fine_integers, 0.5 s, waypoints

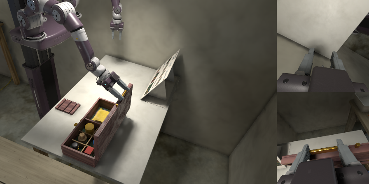R 677 -274 310, 83 0 -57, 0 -100 0, 70. L 365 298 302, 0 0 -100, -94 -34 0, 44. Base. Camera 972 -1059 1060, -20 73 -66, 93 35 11
67750,-27429,31035,-27781,-31,-14645,6999,36549,29844,30165,-25721,18005,-27,4446,0,0,0

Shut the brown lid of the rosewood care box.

64036,-27474,31018,-27999,-67,-14274,6360,36559,29864,30158,-25726,18011,-43,4446,1,-2,0
